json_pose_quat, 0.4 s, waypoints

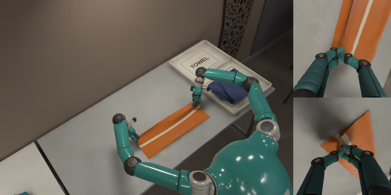R 585 -192 853, -14 30 -94, -86 43 27, 0, tips 0 -5 143, 12 7 145, -12 3 143. L 602 264 848, -14 -29 -95, -94 -26 22, 0, tips 0 1 143, 12 -3 148, -12 1 146. Base. Camera -257 657 2367, 55 -32 -77, -57 -82 -7
{"right": {"position": [0.585, -0.192, 0.853], "rotation": [0.016, -0.507, 0.846, 0.166], "gripper": 0.000, "thumb": [0.000, -0.005, 0.143], "index": [0.012, 0.007, 0.145], "middle": [-0.012, 0.003, 0.143]}, "left": {"position": [0.602, 0.264, 0.848], "rotation": [0.161, 0.793, -0.586, 0.030], "gripper": 0.000, "thumb": [0.000, 0.001, 0.143], "index": [0.012, -0.003, 0.148], "middle": [-0.012, 0.001, 0.146]}, "base": [0.000, 0.000, 0.000]}

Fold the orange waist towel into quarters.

{"right": {"position": [0.591, -0.192, 0.847], "rotation": [0.005, -0.490, 0.859, 0.149], "thumb": [0.000, 0.009, 0.135], "index": [0.012, -0.004, 0.139], "middle": [-0.012, -0.005, 0.139]}, "left": {"position": [0.609, 0.263, 0.840], "rotation": [0.163, 0.795, -0.584, 0.014], "thumb": [0.000, -0.021, 0.128], "index": [0.012, 0.021, 0.134], "middle": [-0.012, 0.020, 0.134]}}
